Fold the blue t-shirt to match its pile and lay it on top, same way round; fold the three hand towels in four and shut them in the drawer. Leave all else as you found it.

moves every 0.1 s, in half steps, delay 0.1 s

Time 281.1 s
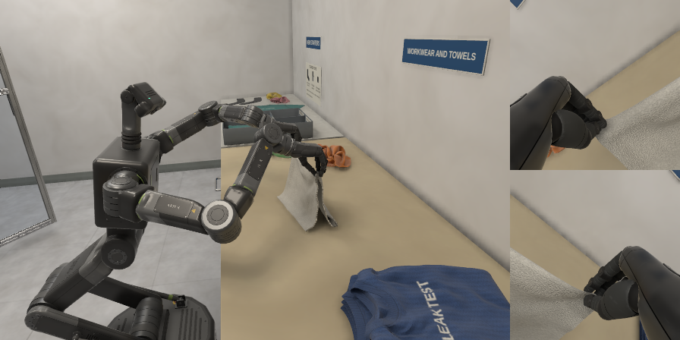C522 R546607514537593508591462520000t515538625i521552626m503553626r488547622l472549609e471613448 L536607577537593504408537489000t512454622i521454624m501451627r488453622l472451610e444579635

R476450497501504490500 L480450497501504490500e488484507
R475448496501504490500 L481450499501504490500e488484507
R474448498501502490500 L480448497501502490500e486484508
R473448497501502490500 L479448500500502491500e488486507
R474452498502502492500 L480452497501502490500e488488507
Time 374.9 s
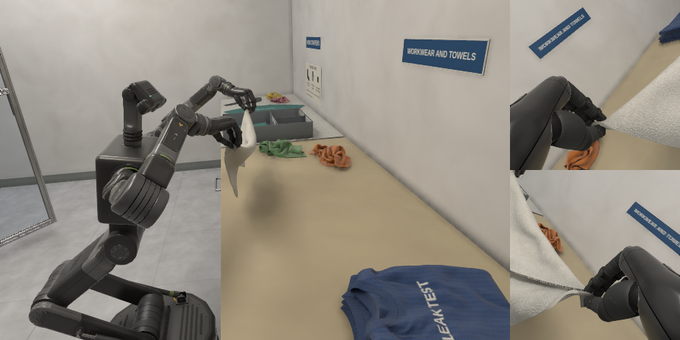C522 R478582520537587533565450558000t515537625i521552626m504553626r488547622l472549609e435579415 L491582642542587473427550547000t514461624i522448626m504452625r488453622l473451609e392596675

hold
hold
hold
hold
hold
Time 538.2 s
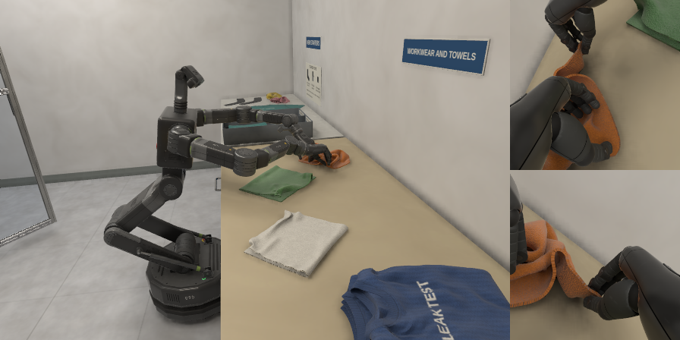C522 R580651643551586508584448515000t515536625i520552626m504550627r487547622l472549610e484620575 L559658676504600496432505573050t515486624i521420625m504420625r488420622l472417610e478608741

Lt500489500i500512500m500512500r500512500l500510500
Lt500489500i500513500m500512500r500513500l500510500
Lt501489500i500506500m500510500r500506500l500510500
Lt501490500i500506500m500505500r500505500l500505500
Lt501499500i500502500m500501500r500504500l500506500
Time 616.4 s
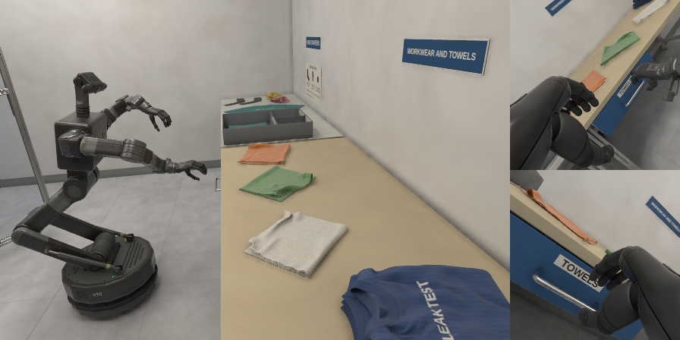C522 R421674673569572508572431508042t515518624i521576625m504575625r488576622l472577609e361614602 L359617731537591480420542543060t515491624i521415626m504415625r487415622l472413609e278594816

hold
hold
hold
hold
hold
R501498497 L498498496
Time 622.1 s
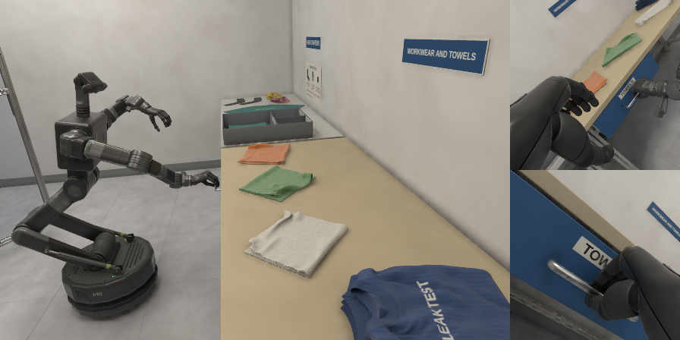C522 R437689677574567509567426509000t515541624i517552624m504548625r488553621l472556609e361626613 L359617731537591480420542543060t515491624i521415626m504415625r487415622l472413609e278594816

Rt504531484
Ri498485493m501493496
hold
hold
R497492499
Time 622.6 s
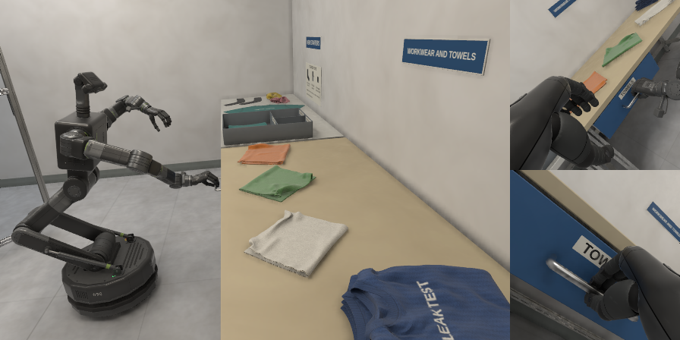C522 R437689677574567509567426509000t515541624i518552624m505548624r488553621l473556609e361626613 L359617731537591480420542543060t515491624i521415626m504415625r487415622l472413609e278594816

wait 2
R487492498
R477492496e502494495
R470492496i502484492l501495499
R468492495
R458492494e493508479
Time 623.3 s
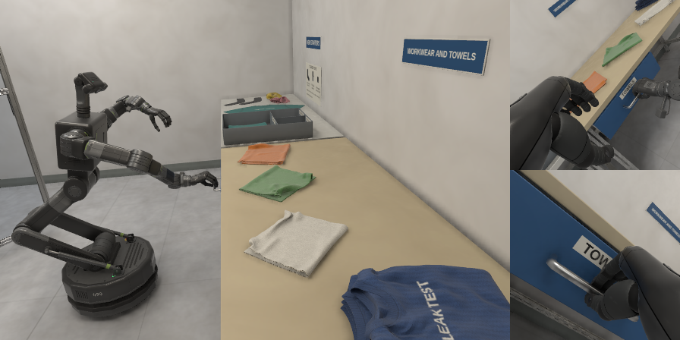C522 R434689676574567509566426509000t516541624i521552624m505548625r488553621l473556610e361625611 L359617731537591480420542543060t515491624i521415626m504415625r487415622l472413609e278594816

R450492496t501530484i497488494e489516472
R447492495e489516472
R449492494e493510479
R450492491e495504482
R448492492i499486494l501494498e496502484
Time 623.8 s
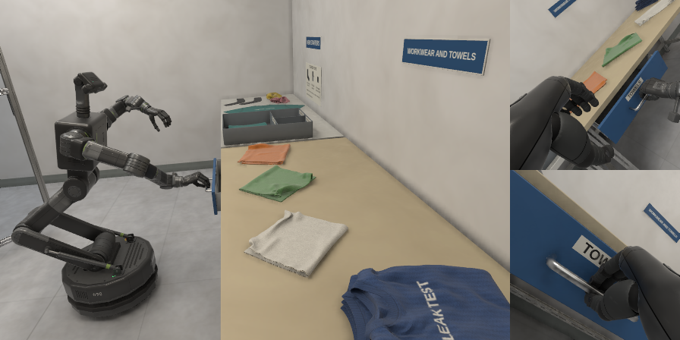C522 R422689675574567509566426509000t516541623i521552624m505548624r488552621l473556610e359628605 L359617731537591480420542543060t515491624i521415626m504415625r487415622l472413609e278594816

R448492492
R447492490
R447492490
R449494489e494504489
R449494489e496504493
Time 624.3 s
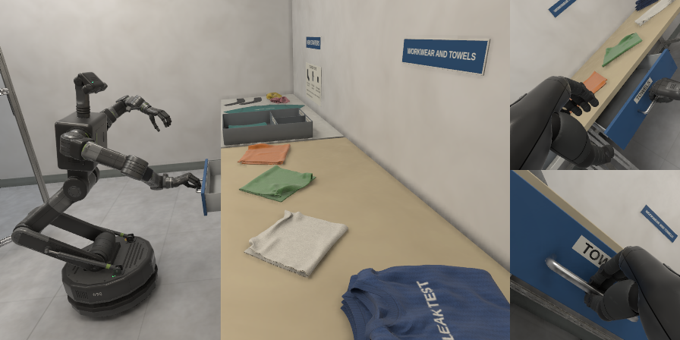C522 R410689674574567509566426509000t516541624i521551624m505548624r488552621l473556610e358630602 L359617731537591480420542543060t515491624i521415626m504415625r487415622l472413609e278594816

R449494489
R449494489e488518482
R448494488e482526476
R448494488e481526478
R448494488e481528478
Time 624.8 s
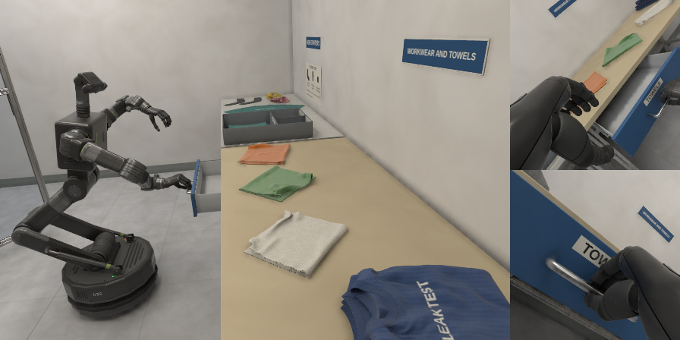C522 R397689673574567509566426509000t516541623i521551624m505548624r488552621l473556609e355634599 L359617731537591480420542543060t515491624i521415626m504415625r487415622l472413609e278594816

R449494487e479530478
R452494487e480526481
R468494488i499487494m500495497
hold
hold
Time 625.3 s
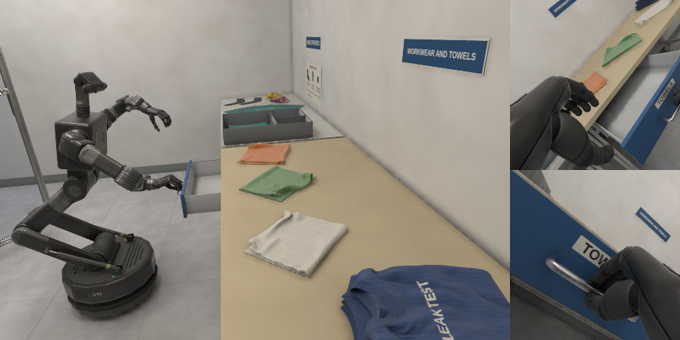C522 R387689672574567509566426509000t516541624i522551624m505548624r488552621l474555609e352639596 L359617731537591480420542543060t515491624i521415626m504415625r487415622l472413609e278594816

Ri498488495
hold
R492494490
R483494489e490510490
R471494489e485518485
R468494488e483520486
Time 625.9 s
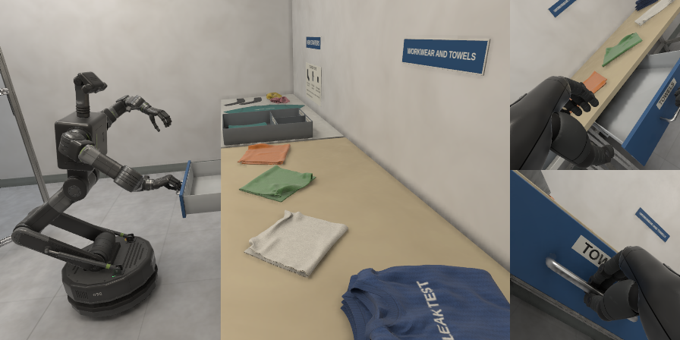C522 R385689671574567509566426509000t517541624i522552625m505548624r488552621l474556609e350641595 L359617731537591480420542543060t515491624i521415626m504415625r487415622l472413609e278594816

R467494486e483520486
R468494488e482520487
R467494486e481522486
R467494486e479520486
R467494486e480520488
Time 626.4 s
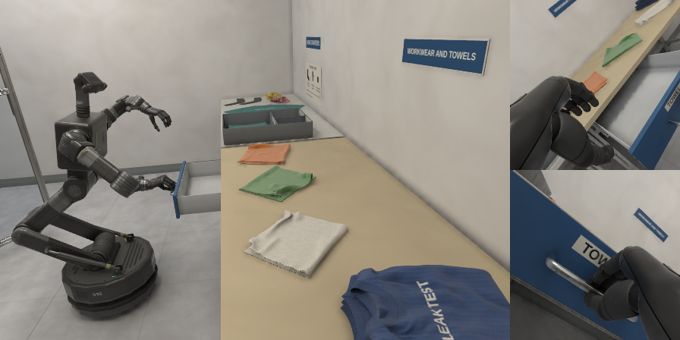C522 R377689671574567509566426509000t517541624i522552625m505548624r488552621l474556609e346647593 L359617731537591480420542543060t515491624i521415626m504415625r487415622l472413609e278594816

R467494486e480518488
R467494486e479520486
R469494485t500530485i498488494e477520487
R469494485e477520487
R469494485e478520489
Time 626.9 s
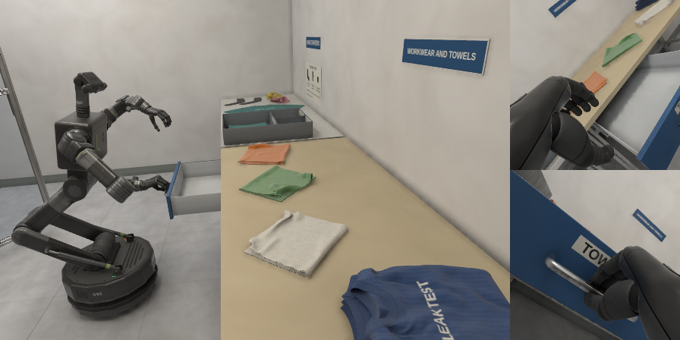C522 R370689670574567509566426509000t517541624i521552624m505548624r488552621l474556609e341652591 L359617731537591480420542543060t515491624i521415626m504415625r487415622l472413609e278594816

R469494485e477520487
R467494486e475518488
R468494483e475518488
R468494483e475518488
R473494485t503532483i499485493m500493496r500497499l499497499e478514489
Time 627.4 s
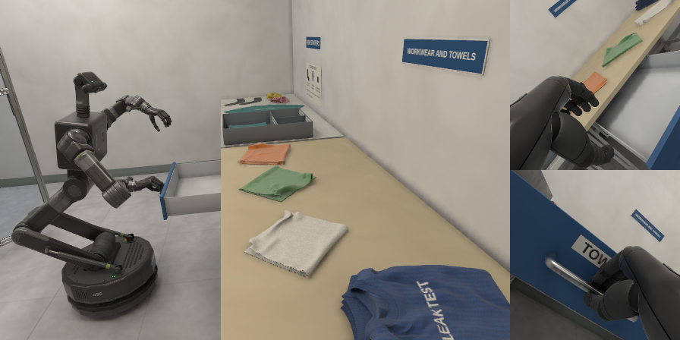C522 R362689669574567509566426509000t517541624i521552624m505548624r488552621l474556609e336657589 L359617731537591480420542543060t515491624i521415626m504415625r487415622l472413609e279594816

Re487506493
hold
hold
hold
Rt501525489i500489495m499495497l499498500
Rt500509497i500496498m500498499r500499500l500499500
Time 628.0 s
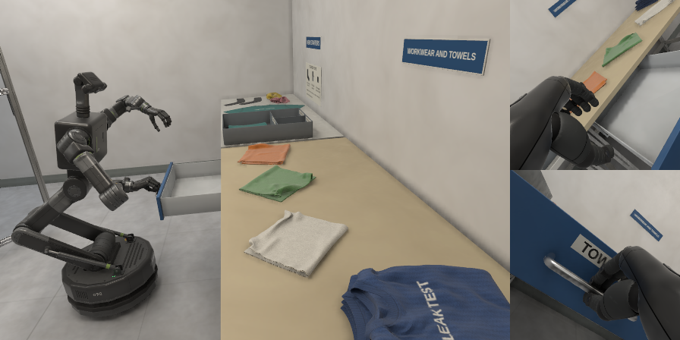C522 R360689668574567509566426509000t518541624i520551624m506547624r487552621l475556609e334658589 L359617731537591480420542543060t515491624i521415626m504415625r487415622l472413609e279594816

Rt500499500i500501500m500501500r500501500l500501500
Rr500502500l499501500
Rt499499499i499502500m500502500r500502500l500502500
Rt499500499i500503500m501502500r500503500l500503500
Rt499496499i500506500m501508500r500507500l500505499
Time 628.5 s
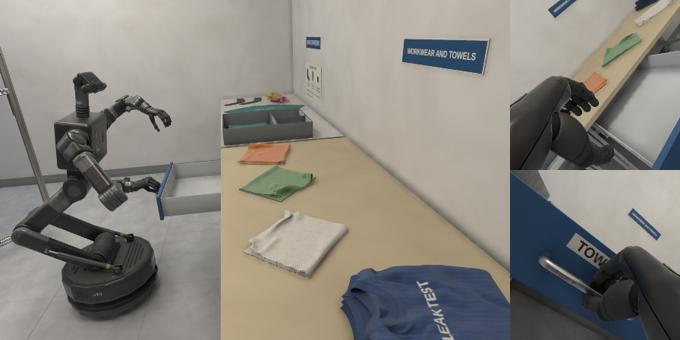C522 R360688667574567509566426508000t518536624i520553624m506550625r487554621l475558610e334657588 L359617730537591480420542543060t515491624i521415626m504415625r487415622l472413609e278594816

Rt498489500i500512501m500520502r500508499l498510500
Rt497487500i500511501m499514500r500509500l498509500
Rt498493501i501508501m499508500r500508500l498507500
Rt499499500m498502499
hold
